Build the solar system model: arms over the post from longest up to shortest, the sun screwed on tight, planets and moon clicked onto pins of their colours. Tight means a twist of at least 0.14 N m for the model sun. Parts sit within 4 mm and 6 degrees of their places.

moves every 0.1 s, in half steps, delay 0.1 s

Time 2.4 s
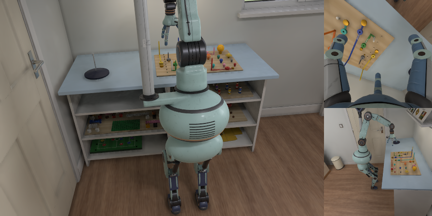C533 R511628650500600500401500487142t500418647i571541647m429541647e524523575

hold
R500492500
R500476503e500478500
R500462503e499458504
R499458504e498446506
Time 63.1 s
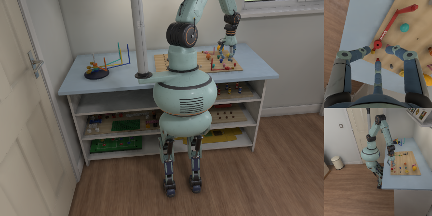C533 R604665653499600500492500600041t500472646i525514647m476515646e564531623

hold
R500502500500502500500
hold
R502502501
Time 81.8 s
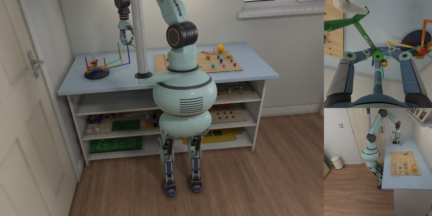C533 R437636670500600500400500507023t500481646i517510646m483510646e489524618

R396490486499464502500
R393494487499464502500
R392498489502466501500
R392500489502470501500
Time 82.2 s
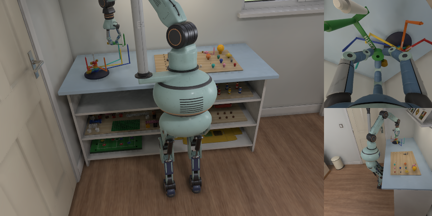C533 R414634667501600500402501479023t500481646i517510646m483510646e476531619

R393500487500472503500
R393500487499474502500
R402500488500478500500
R415502491502484501500
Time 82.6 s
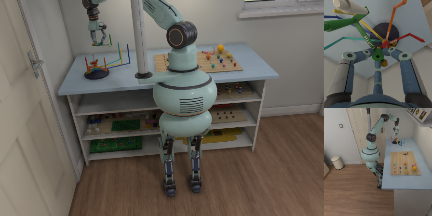C533 R388634664501600500409501458023t500481646i517510646m483510646e459548619

R440504494500490503500
R465508497500494503500
R484506501
hold
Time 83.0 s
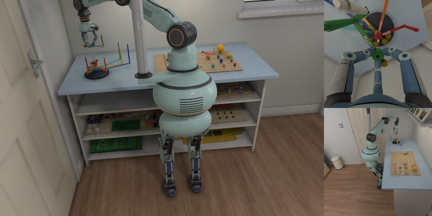C533 R379636662500600500412500453023t500481646i517510646m483510646e453556619

hold
hold
R508514496502500501500
R514530491
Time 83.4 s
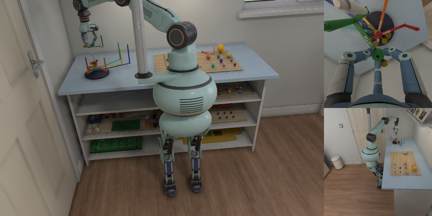C533 R380637662500600501412500453023t500481646i517510646m483510646e453556618

R515538489502500501500
R513538492502500501500
R508532496
R503524500
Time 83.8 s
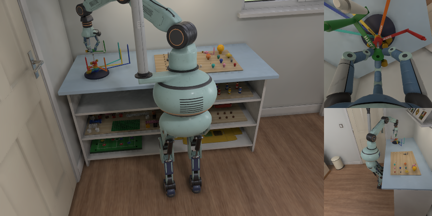C533 R382645661499600502412500453023t500481646i517510646m483510646e454554618

R500520500
R500516500
R500508500
R500502500
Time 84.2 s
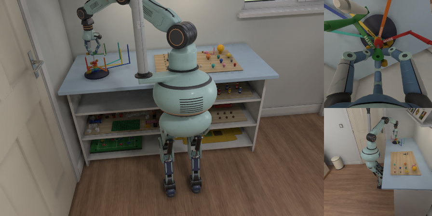C533 R382648661499600502412500453023t500481646i517510646m483510646e454555619

hold
hold
R500516500
R500532500
R500546500
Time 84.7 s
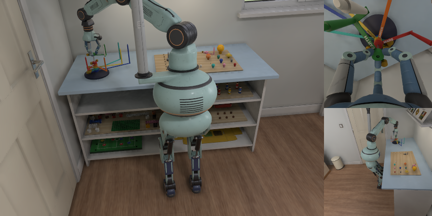C533 R382651661499600501412500453023t500481646i517510646m483510646e453556619

R500548500i480491489
R500540500
R500526500t500511495i485493492m517492491
R500512500t500504499i495497498m506497498
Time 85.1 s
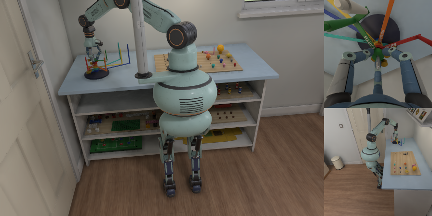C533 R382660661499600501412500453023t500481646i517510646m483510646e452560620

Rt500499500i501500500m499500500
Rt500497500i502501500m497501500
Rt500495500i504502500m496502500
Rt500493500i506503500m494503500
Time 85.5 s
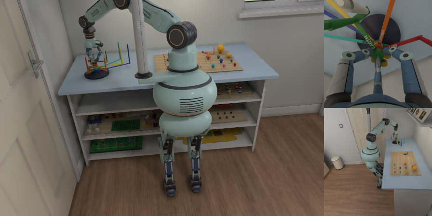C533 R382660661499600502412500453028t500479646i519511647m481511647e451561620

Rm496503500
Rt500497500i503502500
hold
hold
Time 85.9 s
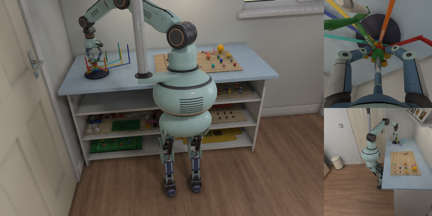C533 R382661661499600502412500453039t500472647i524514647m476514647e451561620

R500480500
R500456500
R504430501
R510414503t500499500m499500500
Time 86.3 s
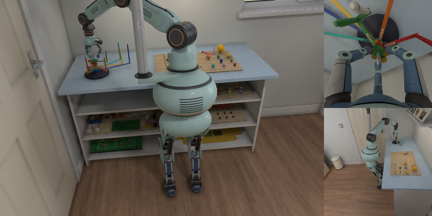C533 R382654661499600502412500453039t500472647i524514647m476514647e452559619

R521424508
R535444513501502498500
R561466522
R587476531500504500500
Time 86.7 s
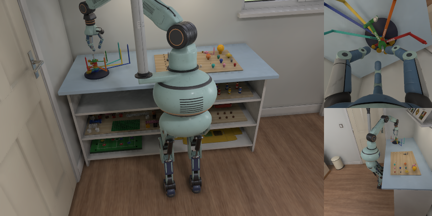C533 R388640663499600502411500454040t500472647i524514647m475514647e458549618

R609486537498508499500
R623492542498508499500
R628496546500508500500
R626496544500510500500
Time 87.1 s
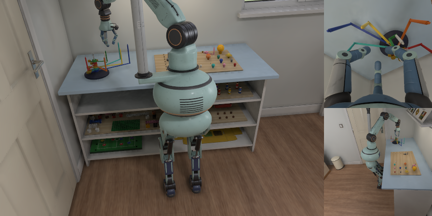C533 R416637673498600502409499459041t500472647i524514647m475514647e476533621

R624496543498510499500
R627496543500510497500
R624496543500512497500
R624496543500512497500
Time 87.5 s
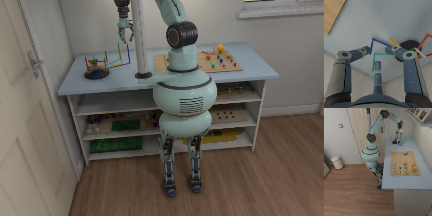C533 R444636682499600501406499466041t500472647i524514647m475514647e490527623

R626498544498512499500
R624500543500512500500
R626506544501512498500
R623512545500512497500
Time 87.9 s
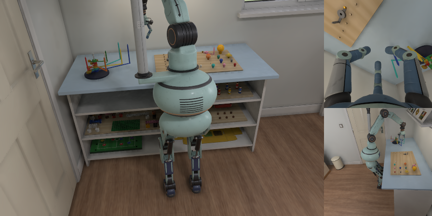C533 R468636691498600501403499474041t500472647i524514647m475514647e499524625

R623516545500512497500
R623520545501514498500
R623526542500514500500
R622530544498512499500
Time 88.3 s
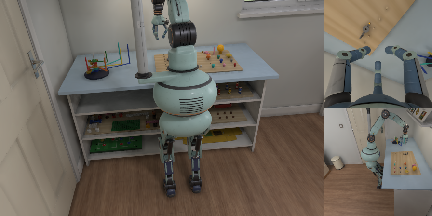C533 R495640700499600501401499484041t500472647i524514647m475514647e509525630

R620534542500512497500
R620536542501512498500
R620538542501512498500
R620538542501510498500
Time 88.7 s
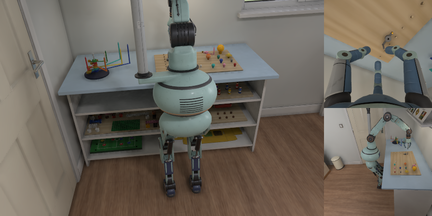C533 R521647709499600500400499493041t500472647i524514647m475514647e520531638

R622538544501510498500
R620538542501510498500
R620538542501510498500
R620538542501510498500
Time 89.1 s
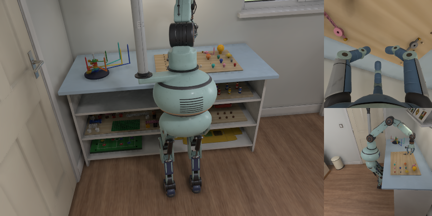C533 R548655719499600500400499500041t500472647i524514647m475514647e532542647

R618538541501508498500
R609538540501506498500
R590532533501504498500
R567526524501504498500
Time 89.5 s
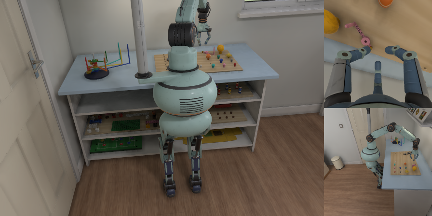C533 R573664727499600500400499506041t500472647i524514647m475514647e546558654

R539524514
R517524507
R505516504
R500504500500500500500
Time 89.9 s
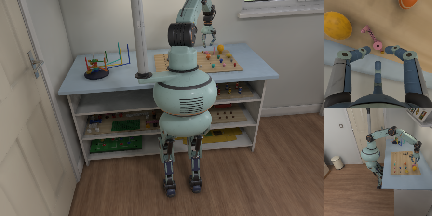C533 R580669730500600500400500507041t500472647i524514647m475514647e551569656

R498500499
hold
R500502500
R500514500
R500530497
R500544497
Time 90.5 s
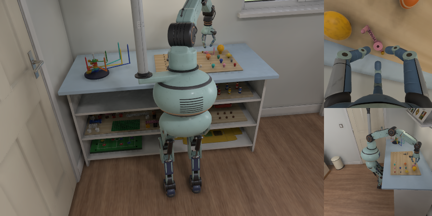C533 R580670730500600500400500507041t500472647i524514647m475514647e551570657

R500550500
R500542500
R500528500
R500512500
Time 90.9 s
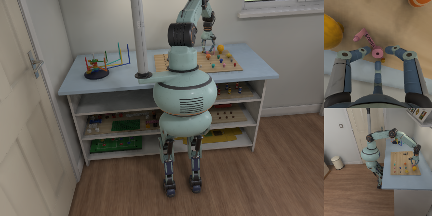C533 R580680730500600500400500507041t500472647i524514647m475514647e552576658

R500504500
hold
Rt500505500i496497500m505497500
hold
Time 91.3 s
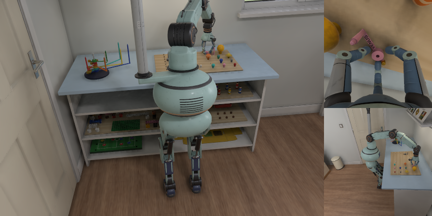C533 R580681730500600500400500507040t500472647i524514647m475514647e552577658

Rt500505500i496498500
Rt500505500i495498500m505497500
Rt500505500i495498500m505497500
Rt500505500i496497500m505497500
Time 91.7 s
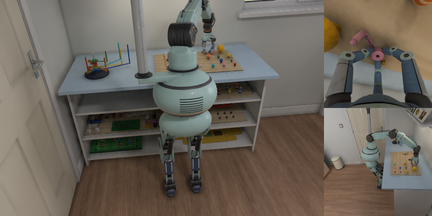C533 R580681730500600500400500507027t500478647i519511647m481511647e552577658

Rt500502499i497498498m504498498
Rt500508496i489493494m512493494
Rt500514493i482490489m519489489
Rt500516492i480489489m520488488
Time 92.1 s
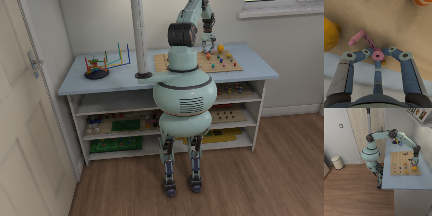C533 R580681730500600500400500507024t500480646i517510646m483510647e552577658

hold
hold
R500484500
R500470500
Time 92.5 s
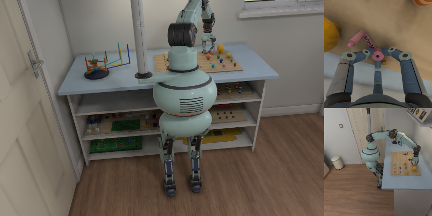C533 R580681730500600500400500507023t500481646i517509646m483510647e552577658

R494464498
R486466495
R467468491
R446470483498502499500
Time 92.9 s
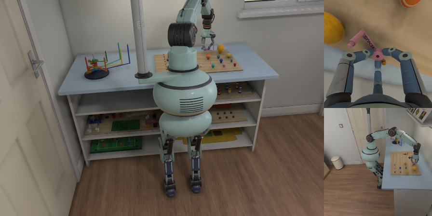C533 R578674729500600500400500507023t500481646i517509646m483510647e551571657

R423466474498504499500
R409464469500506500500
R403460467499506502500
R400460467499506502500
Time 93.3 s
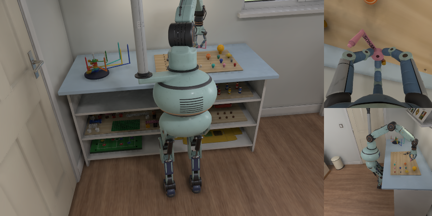C533 R561666723501600500401500510023t500481646i517509646m483510647e542557654

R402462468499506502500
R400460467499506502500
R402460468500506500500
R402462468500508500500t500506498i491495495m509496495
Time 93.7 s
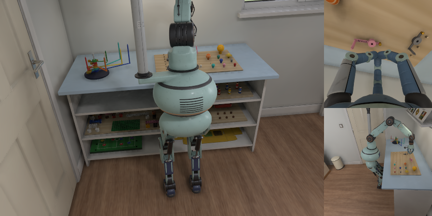C533 R539657716500600501401500515000t500491641i506503640m494502640e531543648

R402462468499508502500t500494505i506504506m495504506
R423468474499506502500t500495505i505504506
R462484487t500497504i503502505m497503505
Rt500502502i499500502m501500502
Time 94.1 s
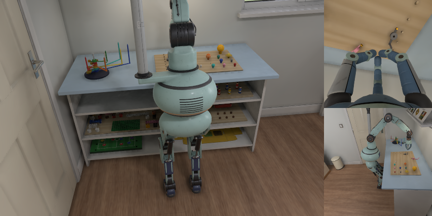C533 R521650710500600501402500520009t500486646i510506646m490506646e521534640

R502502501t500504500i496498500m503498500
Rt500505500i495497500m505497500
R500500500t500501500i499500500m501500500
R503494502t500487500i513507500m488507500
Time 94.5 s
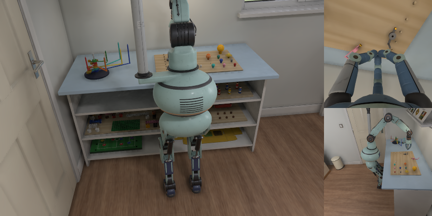C533 R521650710500600500402500520001t500491647i507504647m493504647e521534641

R505488506500498500500
R514496515500490500500
R526514526500482500500i505503500m495503500
R541534539500468500500
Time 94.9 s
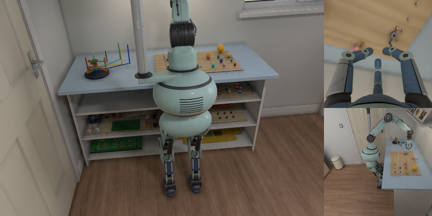C533 R523649712500600500401500515027t500478647i519511647m482510647e521534641

R553546553500454500500
R559552558500446500500
R559554558501444498500
R551550552501452498500
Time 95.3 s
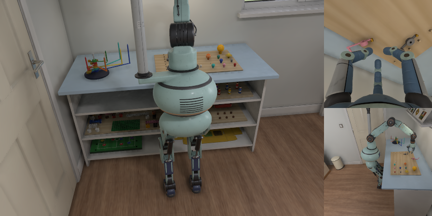C533 R535659724500600499402500480029t500477647i520511647m480511647e527546650

R539540541503466500500
R526532526502482501500
R513530512
R505520504501498498500
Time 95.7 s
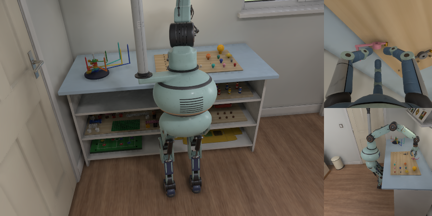C533 R542668731499600499409499459030t500477647i520511647m480511647e531560657

hold
hold
R511504491
R525508483500502500500
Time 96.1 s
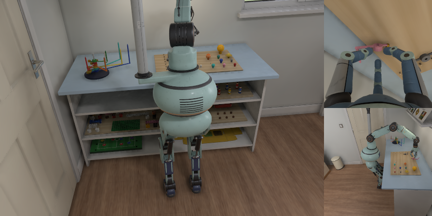C533 R543670731500600500409500459030t500477647i520511647m480511647e532561658

R525514483
R518518489
R510518493
R502514497
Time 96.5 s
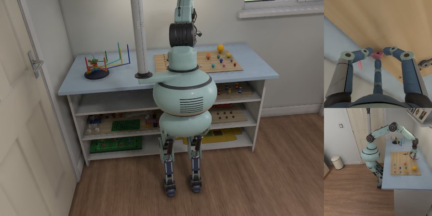C533 R547673728500600500409500460030t500477647i520511647m480511647e534561657

R500512500
R501510498
R506506495
R511504491
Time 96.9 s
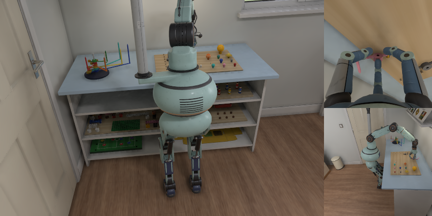C533 R548675728500600500409500459029t500477647i520511647m482511646e535562658

R511504491m498501501
R511504491m497502502
R514504491
R514506491m496502502
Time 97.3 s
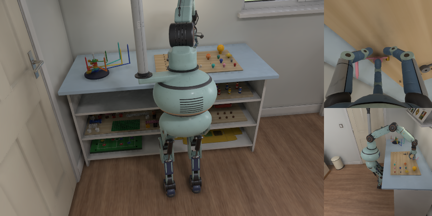C533 R550675726500600500409500460029t500477647i520511647m481511646e536561657

R511506491
R510506493
R510506493m500500499
R510508493
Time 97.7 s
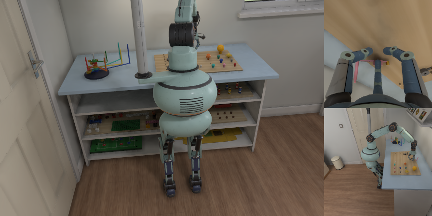C533 R553677724500600500409500460031t500477647i520511647m479512647e537560657

R509510494m501499499
R505512496
hold
hold
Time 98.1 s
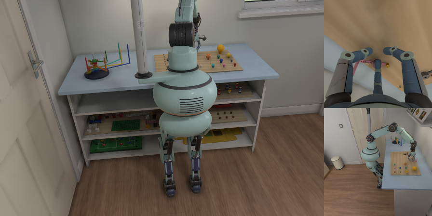C533 R554679723500600500409500460030t500477647i520511647m479511646e538561657

R500500500
hold
R500498500
R500482500
R499466502500502500500t500494500i505503500m496503500
R490460507500510500500
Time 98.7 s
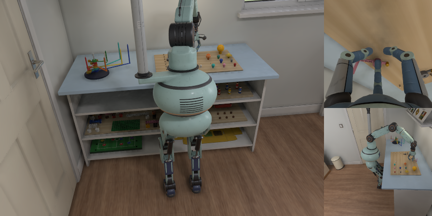C533 R554676723500600500408500460030t500477647i520511647m479511646e538560656

R479462515500520500500
R470466520500530500500
R468472524500536500500
R474490518500528500500
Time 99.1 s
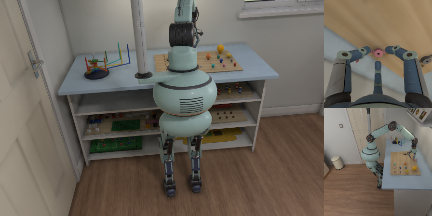C533 R550668726500600500403500476041t500471647i525514647m476514646e536557655

R487508511500512500500
R495510504500504500500
hold
hold
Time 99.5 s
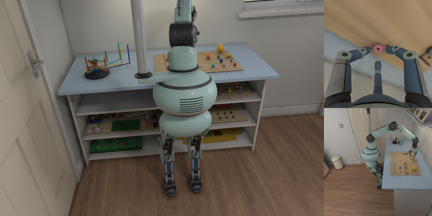C533 R547669728500600500401500486041t500471647i525514647m475514646e534558656

R498514503498494503500
R497528508495490506500
R497542508496490505500
R496546505499494504500
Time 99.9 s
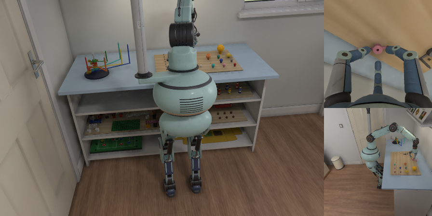C533 R546673729498600498402497482041t500471647i525514647m475514646e534562658

R496542502500496503500
R497528500
R498514499
R500504500
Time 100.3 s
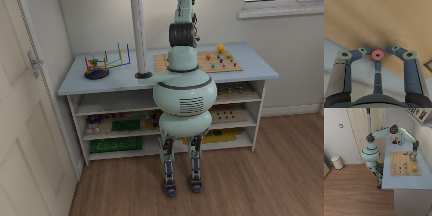C533 R546681729496600498402496479041t500471647i525514647m475514646e535568660

hold
Rt500505500i495498500m504498500
hold
Rt500505500i495497500m504498500
Rt500505500i496497500m504498500
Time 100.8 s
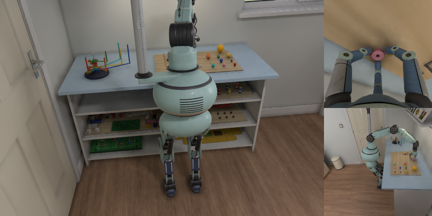C533 R546681729496600498402496479035t500475647i522513647m478513646e535569660

Rt500505500i496497500m504498500
Rt500505500i495497500m504498500
Rt500500499i495497500m500499500
Rt500506497i492496496m507495496
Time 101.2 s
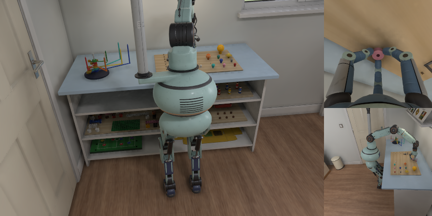C533 R546681729496600498402496479026t500480647i518510647m481512647e535569660

Rt500512495i486492492m514491493
Rt500513495m515492493
hold
Rt500511495
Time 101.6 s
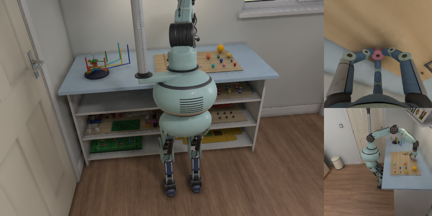C533 R546681729496600498402496479023t500481646i516510646m482510646e535569660

Ri487491492
hold
hold
R500486500
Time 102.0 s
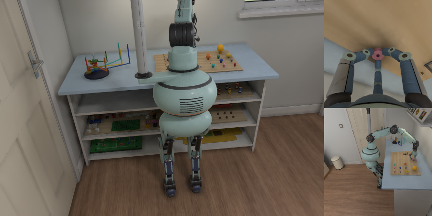C533 R546681729496600498402496479023t500481646i516510646m482511646e535569660

R498472499
R495464496
R489464495498502499500
R471464489498506499500
